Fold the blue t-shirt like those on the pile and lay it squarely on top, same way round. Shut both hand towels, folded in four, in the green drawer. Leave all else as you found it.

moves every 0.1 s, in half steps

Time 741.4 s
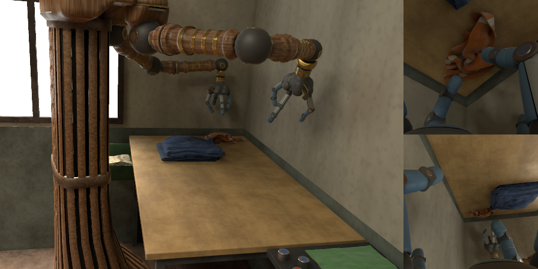C514 R591569643491591541425467557112t500434679i644500659m500566679r354500658e531503533 L526613830500600501401500485050t500535679i646500657m500466679r354500657e424548808

L468510490499502502500e481508503
L466510489e478508504
L466510489e477512501
L466510489500502500500
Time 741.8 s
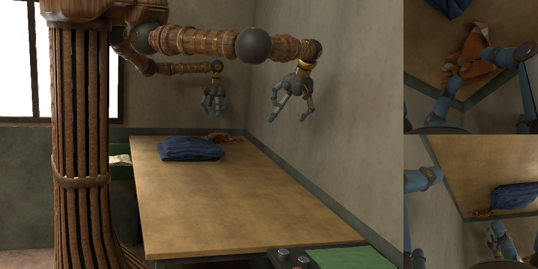C514 R591569643491591541425467557112t500434679i644500659m500566679r354500658e531503533 L520615828500600500401500486050t500535679i646500657m500466679r354500657e417551809

L466510489
L469510488
L471510489497502500500
L472508491
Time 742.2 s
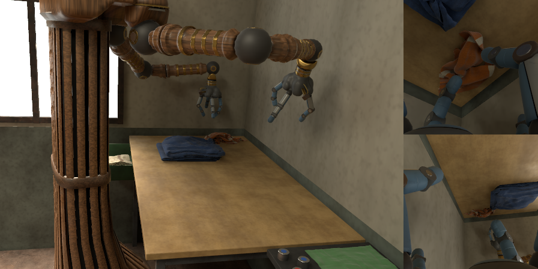C514 R591569643491591541425467557112t500434679i644500659m500566679r354500658e531503533 L513618825500600500401500487050t500535679i646500657m500466679r354500657e411554809

L472508491500502500500
L474508492
L479508492
L486504495
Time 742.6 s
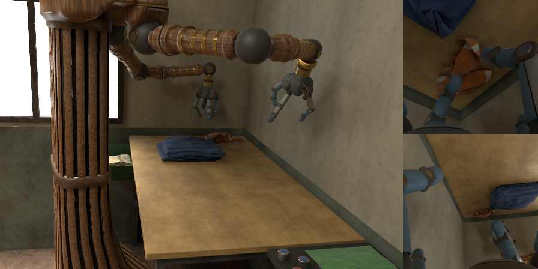C514 R591569643491591541425467557112t500434679i644500659m500566679r354500658e531503533 L509620824500600500401500488050t500535679i646500657m500466679r354500657e405557808

L494500498
hold
hold
L500504500500494500500t500497500m500502500
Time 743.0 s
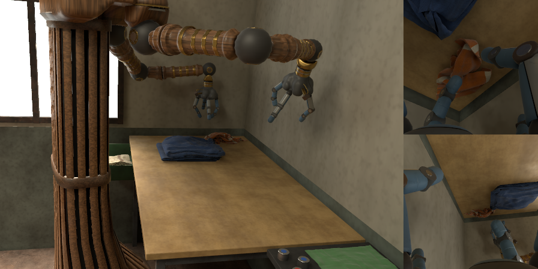C514 R591569643491591541425467557112t500434679i644500659m500566679r354500658e531503533 L509620824500600500401500488050t500535679i646500657m500466679r354500657e405558808

L501510498500486500500t500495500m500505500e511500498
L504514498500480500500t500495500
L506516499500478500500t500495500m500505500
L506518499500476500500t500495500m500505500
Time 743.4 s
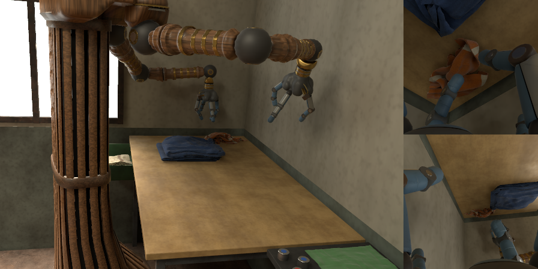C514 R591569643491591541425467557112t500434679i644500659m500566679r354500658e531503533 L510623823500600500404499472038t500529679i646500657m500471679r354500657e407559807

L504518498500474500500t500495500m500505500
L504518498500474500500t500497498i499500501m500505498r501500501
L506520499501474498500t500498500i499500500m500502500r499500500
L506520499501474498500
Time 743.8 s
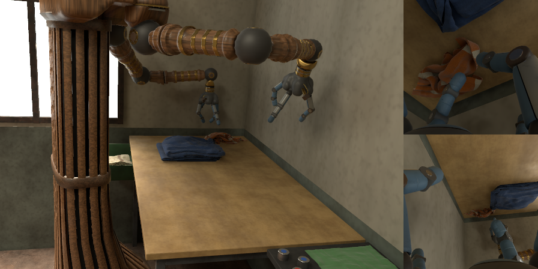C514 R591569643491591541425467557112t500434679i644500659m500566679r354500658e531503533 L512628823500600500412500453030t500525678i644500659m500475678r354500657e409563804

L506520499500474500500t500500501i501500499
L506518499500474500500i505500496
L506518499501476498500i505500496r501500501e513506492
L506518499501478498500
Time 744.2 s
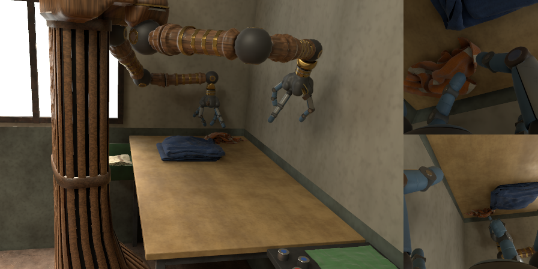C514 R591569643491591541425467557112t500434679i644500659m500566679r354500658e531503533 L513632823500600500422500437030t500525679i646500657m500475679r354500657e411565802

L503516500500478500500
L504514498500480500500
L503512500501482498500
hold
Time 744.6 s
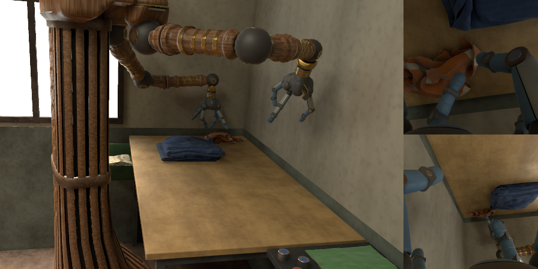C514 R591569643491591541425467557112t500434679i644500659m500566679r354500658e531503533 L515636823500600500432500427030t500525679i645500659m500475679r354500658e412567800

L498502499500496500500
hold
L497498500
L497498500t500497500m500503500
L498502499500502500500t500498499i501500499m500502499
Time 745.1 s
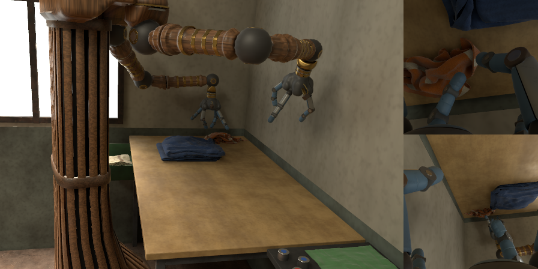C514 R591569643491591541425467557112t500434679i644500659m500566679r354500658e531503533 L515636823500600500433500426028t500523679i645500659m500476679r354500658e412568800

L500508497500504500500t500494497i499500500m500508496r502500502
L500510497t500499500i501500499m500501500r500500499
L500510497500502500500t500496499i501500499m500506498r501500501
L500510497500502500500t500493497i499500500m500510495r504500504
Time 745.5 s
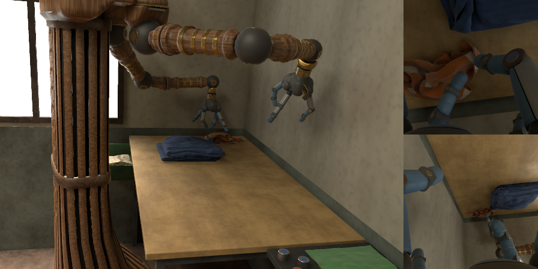C514 R591569643491591541425467557112t500434679i644500659m500566679r354500658e531503533 L515638823500600500431499427021t500521678i642500661m500479678r357500660e413568799

L500510497501502498500t500500501i504500496m500500501r497500497
L498510499501504498500t500500501i504500496m500501500r498500498
L498510499t500505503i507500494m500492504r496500496
L500508497500502500500t500499500m500499501r499500499
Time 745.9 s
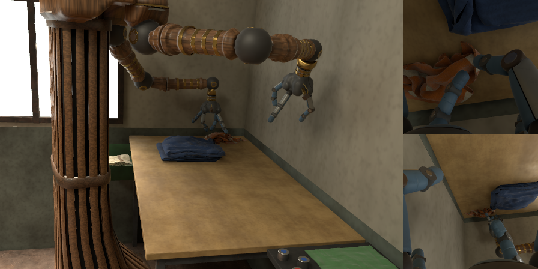C514 R591569643491591541425467557112t500434679i644500659m500566679r354500658e531503533 L515640822500600500430500429017t500519678i641500662m500483677r355500659e413569799

L500510497500502500500t500501501i503500497m500497502r499500499
L500510497500502500500i504500496
L500510497500502500500
L498508499500502500500i503500497
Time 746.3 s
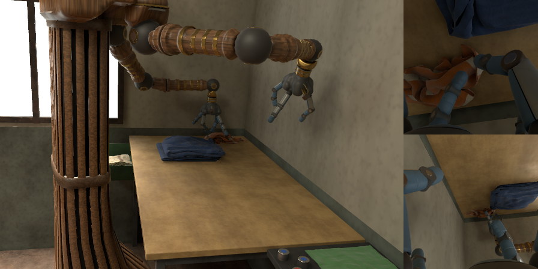C514 R591569643491591541425467557112t500434679i644500659m500566679r354500658e531503533 L516643822500600500428500430020t500520679i642500661m500480679r355500658e414570798

L497510498498502499500i503500497
L497510498498504499500
L498510499i503500497
L500510500501502498500i503500497
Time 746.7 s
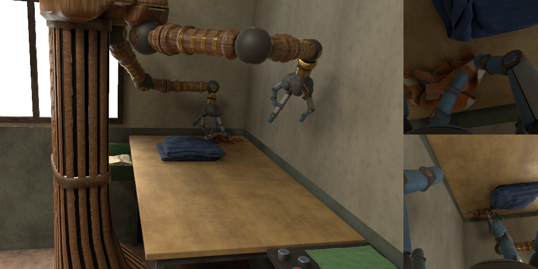C514 R591569643491591541425467557112t500434679i644500659m500566679r354500658e531503533 L516645821500600499427499432020t500520679i640500663m500480679r355500658e414571797

L498510499501502498500i503500497e508496503
L498508499500502500500i507500494
L497508500500502500500
L498510499500502500500
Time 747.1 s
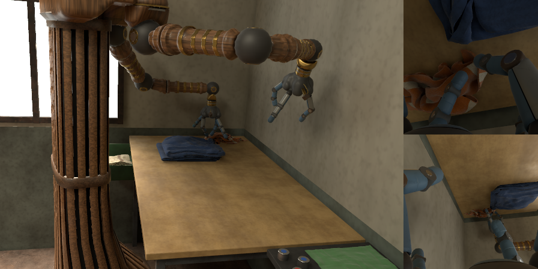C514 R591569643491591541425467557112t500434679i644500659m500566679r354500658e531503533 L516648821500600500426500433020t500520679i644500659m500480679r355500658e414570797

L498510499
L498510499500502500500i501500499
L497510500
L497510500
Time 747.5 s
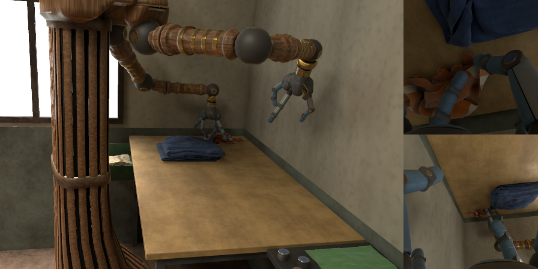C514 R591569643491591541425467557112t500434679i644500659m500566679r354500658e531503533 L516651821500600500425500434020t500520679i646500658m500480679r355500658e414571797

L497510500
L497510500
L498508499
L498508499
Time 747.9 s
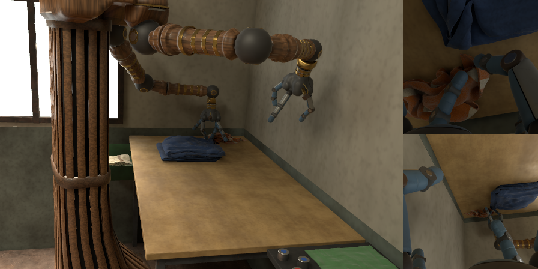C514 R591569643491591541425467557112t500434679i644500659m500566679r354500658e531503533 L516653821500600500425500434020t500520679i646500658m500480679r355500658e415572796

L497510500
L497510500
L498510499
L498510499
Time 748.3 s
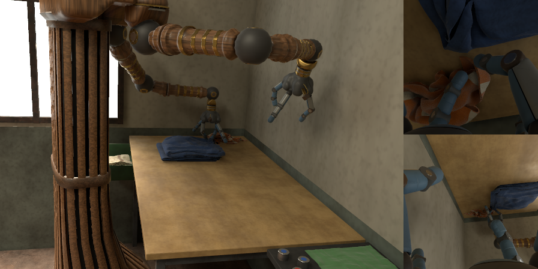C514 R591569643491591541425467557112t500434679i644500659m500566679r354500658e531503533 L516655821500600500425500434020t500520679i646500658m500480679r355500658e415573795

L496510499
L496510499
L498510499
L498510499
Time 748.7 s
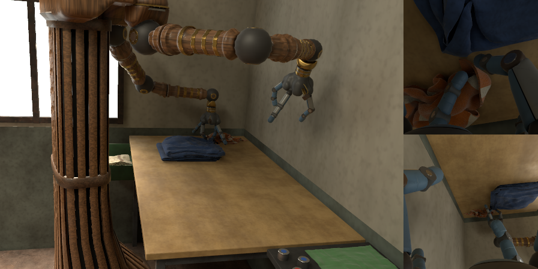C514 R591569643491591541425467557112t500434679i644500659m500566679r354500658e531503533 L516658821500600500425500434020t500520679i646500658m500480679r355500658e415574795

L497510500
L497506500
hold
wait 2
L498500499
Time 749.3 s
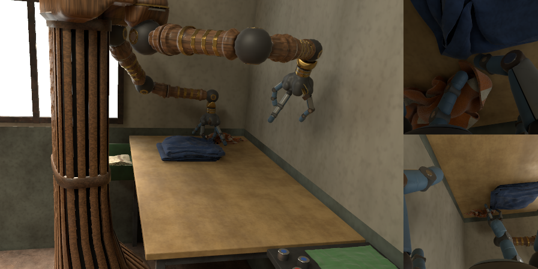C514 R591569643491591541425467557112t500434679i644500659m500566679r354500658e531503533 L516659821500600500425500434020t500520679i646500658m500480679r355500658e415574794

L498502499
hold
L497500500
L497500500m500500501
hold
L497500500
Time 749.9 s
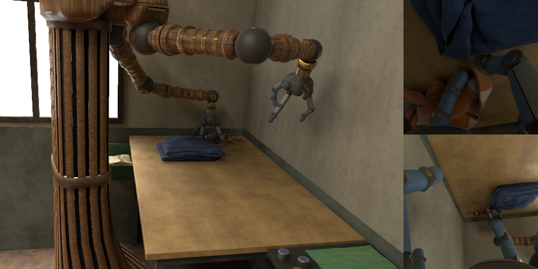C514 R591569643491591541425467557112t500434679i644500659m500566679r354500658e531503533 L516660821500600500425500434020t500520679i646500658m500480679r355500658e416574794

L497502500
hold
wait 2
Lt500495500m500506500
hold
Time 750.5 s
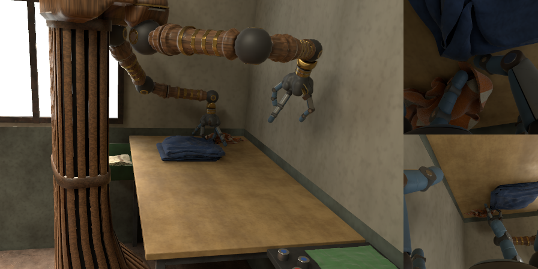C514 R591569643491591541425467557112t500434679i644500659m500566679r354500658e531503533 L516660821500600500425500434019t500519679i646500658m500481680r355500658e416574794

Lt500494500m500507499
Lt500494500m500507499
Lt500494500m500506500
Lt500494500m500506500
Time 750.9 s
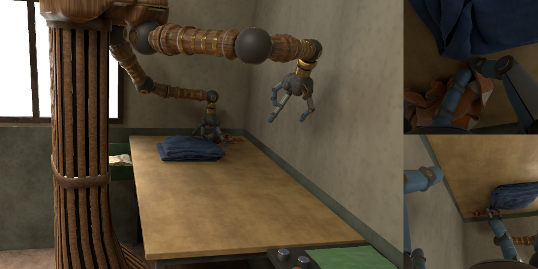C514 R591569643491591541425467557112t500434679i644500659m500566679r354500658e531503533 L516660821500600500425500434003t500511679i646500658m500489679r355500658e416574794

L498500499t500494499m500507500
L498502499t500493499m500508500
Lt500491499m500509499
L497500500t500492496i499500501m500511495r501500501
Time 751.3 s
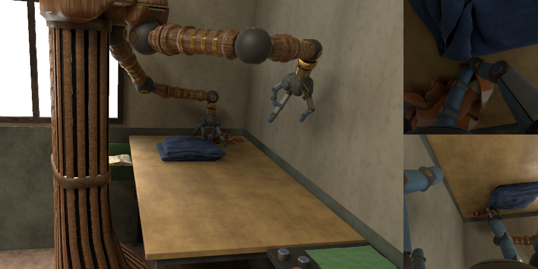C514 R591569643491591541425467557112t500434679i644500659m500566679r354500658e531503533 L516661821500600500425500434000t500510682i646500658m500491682r355500658e416574794

Lt500486492i496500504m500520491r506500505
L497502500t500482488i493500506m500527486r508500506
L497502500i492500507r508500506
L497502500i492500506m501525486r508500506
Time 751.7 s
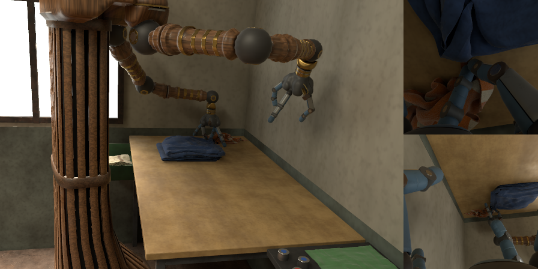C514 R591569643491591541425467557112t500434679i644500659m500566679r354500658e531503533 L516661821500600500425500434000t500507680i640500663m499494682r362500663e416574794

Li492500506r508500506
Li492500506r508500505
L497502500i492500505r508500505
Li493500504r508500505
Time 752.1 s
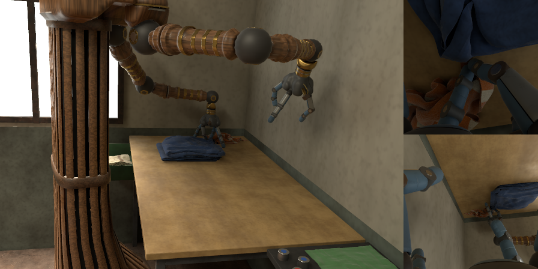C514 R591569643491591541425467557112t500434679i644500659m500566679r354500658e531503533 L516661821500600500425500434000t500508681i631500670m500495682r371500670e416574794

Li497500502r508500505
Li495500503r509500505
L497504500i494500503r508500504
Li497500502r506500503
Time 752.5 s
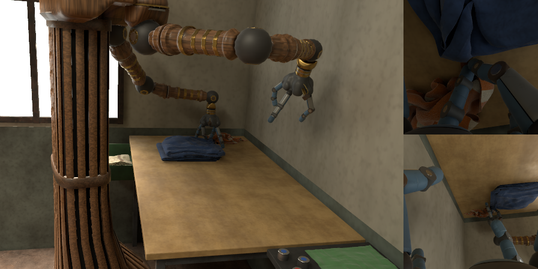C514 R591569643491591541425467557112t500434679i644500659m500566679r354500658e531503533 L516661821500600500425500434000t500508681i626500673m500495682r379500675e416574794

L497502498i498500501r504500502
Li497500501
L497502500i499500500
Li498500501
Li497500501
L497504500
hold
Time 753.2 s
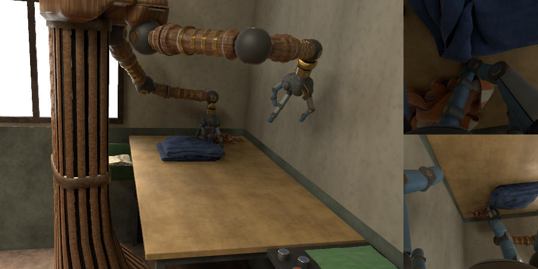C514 R591569643491591541425467557112t500434679i644500659m500566679r354500658e531503533 L516661821500600500425500434000t500508681i617500676m499495682r384500677e416574794

Li497500501
hold
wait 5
L499492502
L498486503
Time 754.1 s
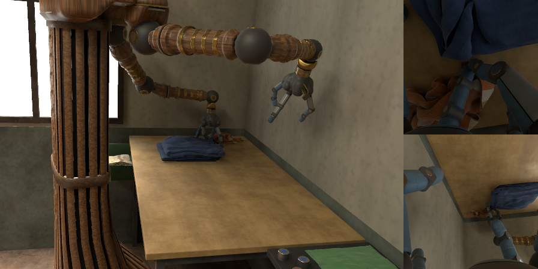C514 R591569643491591541425467557112t500434679i644500659m500566679r354500658e531503533 L516660821500600500425500434000t500508681i615500677m499495682r384500677e416574794

L499482504
L499476504
L501474506
L501476506
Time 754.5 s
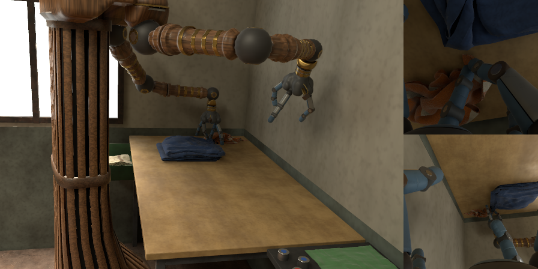C514 R591569643491591541425467557112t500434679i644500659m500566679r354500658e531503533 L516656823500600500425500434000t500508681i615500677m499495682r384500677e416573795

L500478503
L500480503
Lt500498498i507500497m501501498r493500496
Li517500491m501499497r483500491
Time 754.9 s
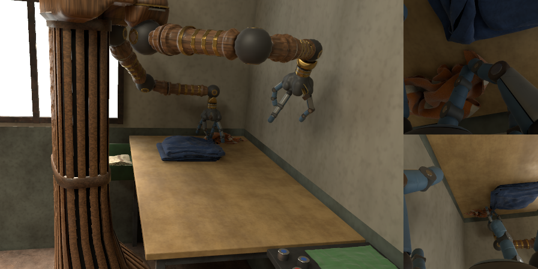C514 R591569643491591541425467557112t500434679i644500659m500566679r354500658e531503533 L517652823500600500425500434000t500508680i619500676m500493682r381500676e416572796

L497498500i522500487r479500487
Lt500497498i519500488m500503496r481500488
Lt500497498m500506496r489500492
Li504500497r496500497
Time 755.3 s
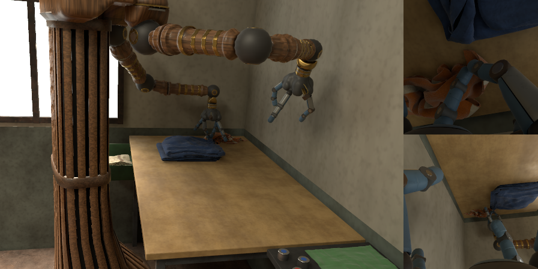C514 R591569643491591541425467557112t500434679i644500659m500566679r354500658e531503533 L517652823500600500425500434000t500507679i640500663m500491681r361500663e416572796

L496500499501500498500t500499499m500505497r499500499
L494500498501500496500t500505500i502500498m500498498r497500498
L495500497499500494500t500512500i505500495m500491498r495500495
L493500495499500494500t500514501i506500495m501489499r495500495
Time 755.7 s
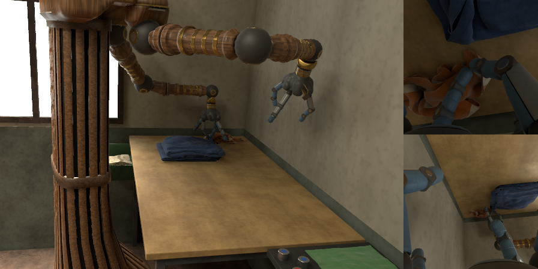C514 R591569643491591541425467557112t500434679i644500659m500566679r354500658e531503533 L517652823503600500425502434007t500514678i642500660m500488678r357500660e414573795

L491500496501498496500t500509500
L491500496500498493500t500504500
L493500495500498493500m500498500
L492500497500498493500
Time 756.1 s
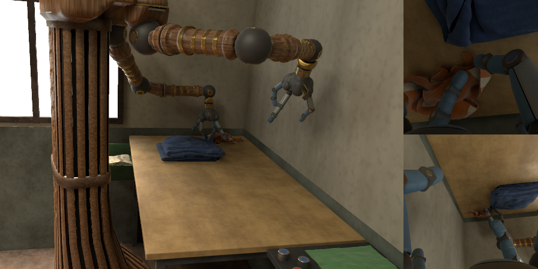C514 R591569643491591541425467557112t500434679i644500659m500566679r354500658e531503533 L515653822508600500426506433021t500520679i646500658m500480679r354500657e409576794

L492500497t500499500
L492500497501500496500
L497502498501500496500
L497506498e502498501
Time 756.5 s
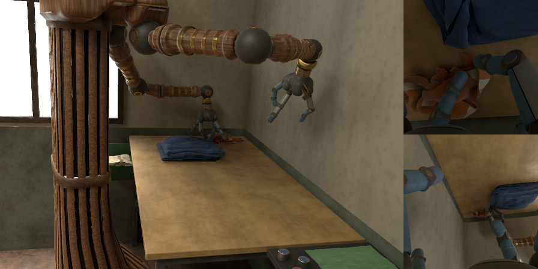C514 R591569643491591541425467557112t500434679i644500659m500566679r354500658e531503533 L515653822511599501427508432020t500519679i646500658m500480679r354500657e406578793

L496508499
L497510500
L498510499
L497510498
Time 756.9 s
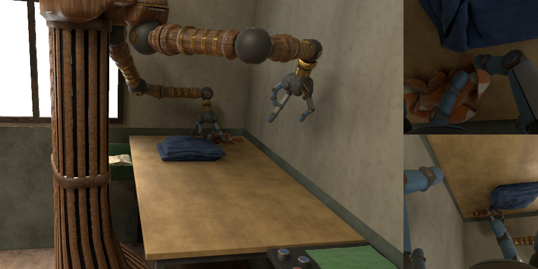C514 R591569643491591541425467557112t500434679i644500659m500566679r354500658e531503533 L515656822511599501427508432020t500519678i646500658m500480679r354500657e406578793

L496510499
L496510499
L495508497
L495508497
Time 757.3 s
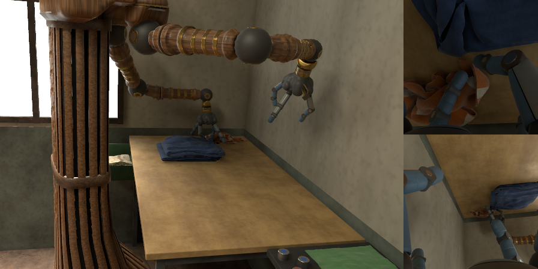C514 R591569643491591541425467557112t500434679i644500659m500566679r354500658e531503533 L514658821511599500427508432020t500519678i646500658m500480679r354500657e406579792

L492508497
L490508498
L490506498
L491504499
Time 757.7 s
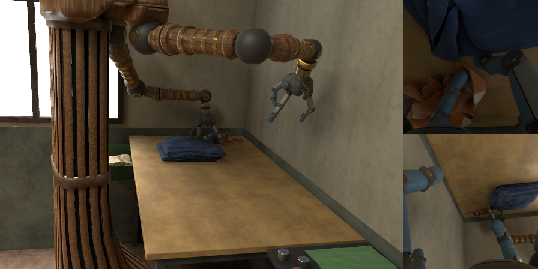C514 R591569643491591541425467557112t500434679i644500659m500566679r354500658e531503533 L512660821511599501427508432020t500519678i646500658m500480679r354500657e405580791

hold
hold
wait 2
L496500502
L495500504
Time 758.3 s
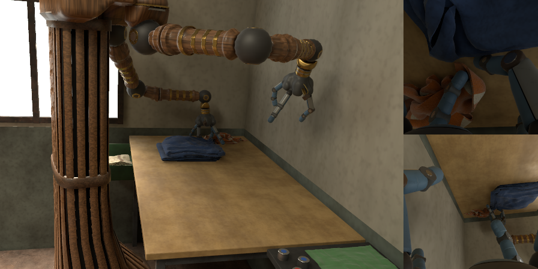C514 R591569643491591541425467557112t500434679i644500659m500566679r354500658e531503533 L512660821511599501427508432020t500519678i646500658m500480679r354500657e404580791

L494500505
L495500504
L496500502
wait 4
L498500499
hold
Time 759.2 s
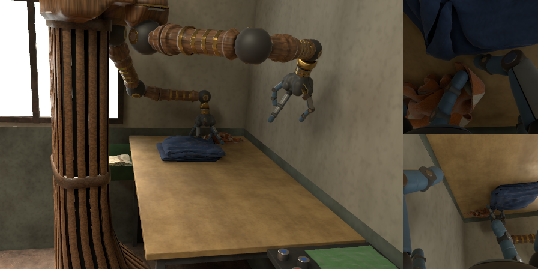C514 R591569643491591541425467557112t500434679i644500659m500566679r354500658e531503533 L512661822511599501427508432020t500519678i646500658m500480679r354500657e404580791

hold
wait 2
L498502499
L498504499
L498504499
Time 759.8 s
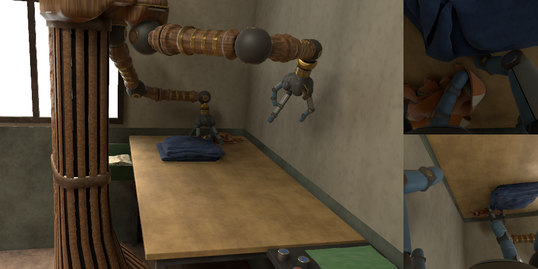C514 R591569643491591541425467557112t500434679i644500659m500566679r354500658e531503533 L512661821511599501427508432020t500519678i646500658m500480679r354500657e404581791

L498504499
L497504500
hold
L497504500t500501501m500500501
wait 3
Lt500502501
hold
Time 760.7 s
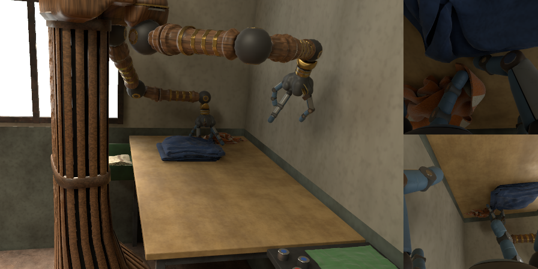C514 R591569643491591541425467557112t500434679i644500659m500566679r354500658e531503533 L512662821511599501427508432019t500519679i646500658m500481679r354500657e405581791

hold
Lt500498501m500504500
Lt500496500m500505500
Lt500495500m500506500
Lt500495500m500506500
Lt500495500m500506499
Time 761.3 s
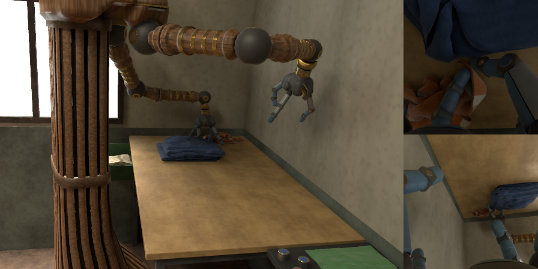C514 R591569643491591541425467557112t500434679i644500659m500566679r354500658e531503533 L512662822511599501427508432008t500514679i646500658m500486679r354500657e405581791

Lt500495500m500506500
Lt500495500m500506500
L497506498t500495500m500501500
Lt500493499m500500499
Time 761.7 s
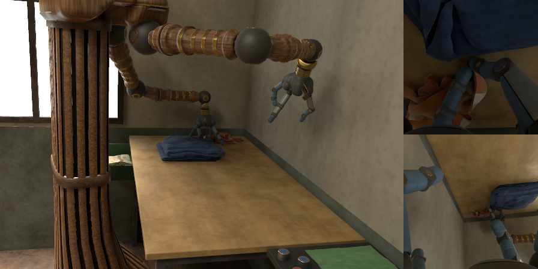C514 R591569643491591541425467557112t500434679i644500659m500566679r354500658e531503533 L512661822511599501427509432002t500511680i646500658m500490680r354500657e404581791

L497506498t500494497m500509496r500500501
Lt500491493i496500503m500517491r502500503
Lt500487491i492500507m500524487r507500506
Lt500485491i492500507r507500506
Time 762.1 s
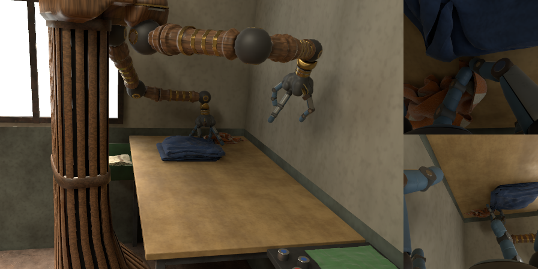C514 R591569643491591541425467557112t500434679i644500659m500566679r354500658e531503533 L512661822511599501427509432001t500510680i644500660m500490680r355500658e404581791

Li492500506m500522487r508500506
Li492500506r508500506
Li492500505r508500506
Li492500505r508500505
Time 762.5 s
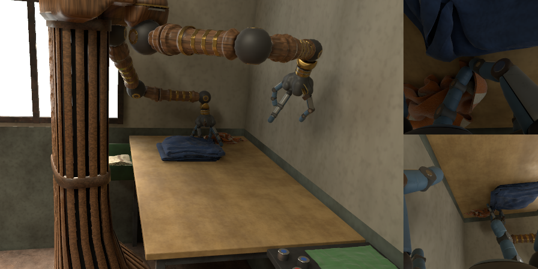C514 R591569643491591541425467557112t500434679i644500659m500566679r354500658e531503533 L512661822511599501427509432000t500510680i633500668m500490680r366500667e404581791

Li492500505r508500505
Li492500505r508500505
Li492500504r508500505
Lr509500505
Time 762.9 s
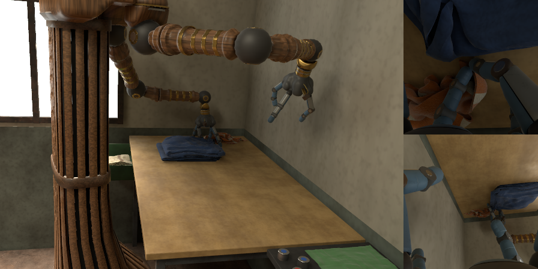C514 R591569643491591541425467557112t500434679i644500659m500566679r354500658e531503533 L512661822511599501427509432000t500510680i625500673m500490680r374500672e404581791

Li496500502
Li496500502
Li495500502r503500501
Li497500501r503500501
Li498500501r503500501
